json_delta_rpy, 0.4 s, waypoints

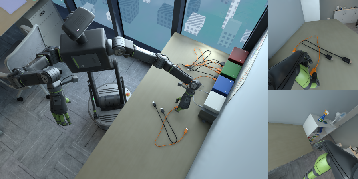R 502 -49 525, 0 0 -100, 100 0 0, 96, tips 15 -12 123, 21 106 124, 4 106 125, -13 107 122, -28 104 102. L 353 565 33, -14 -46 -88, -97 26 1, 19, tips 17 -23 107, 17 -71 108, 7 -43 74, -10 -40 66, -22 -39 59. Base. Camera 924 322 1526, -45 -3 -89, 10 99 -8

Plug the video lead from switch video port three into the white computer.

{"right": {"position": {"x": -0.8, "y": -0.1, "z": 0.4}}, "left": {"position": {"x": -24.5, "y": -2.7, "z": 39.3}, "rotation": {"roll": 0.0, "pitch": 0.0, "yaw": 10.7}, "grip": 0.21, "thumb": {"thumb_x": 0.0, "thumb_y": 0.8, "thumb_z": 0.0}, "index": {"index_x": 0.0, "index_y": -0.6, "index_z": 0.0}, "middle": {"middle_x": 0.0, "middle_y": -0.2, "middle_z": -0.6}, "ring": {"ring_x": -0.1, "ring_y": 0.0, "ring_z": -0.5}, "little": {"little_x": 0.9, "little_y": 0.2, "little_z": 0.5}}}
